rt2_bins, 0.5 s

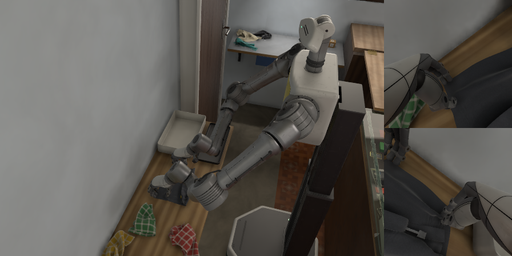R 582 68 17, 2 1 -100, 100 0 2, 0, tips 17 41 136, 25 54 136, 6 52 136, -11 51 131. L 608 253 24, -5 0 -100, -100 -1 5, 40, tips 14 -23 134, 25 -79 135, 7 -79 135, -11 -79 132. Base. Camera 178 1222 1371, 21 -72 -66, -96 -29 1

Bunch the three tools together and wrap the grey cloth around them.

0 128 128 128 128 128 128 255 128 128 128 128 128 128 128 128 128 128 128 128 127 128 121 128 130 128 158 128 128 128 128 128 128 128 128 129 128 128 128 128 128 128
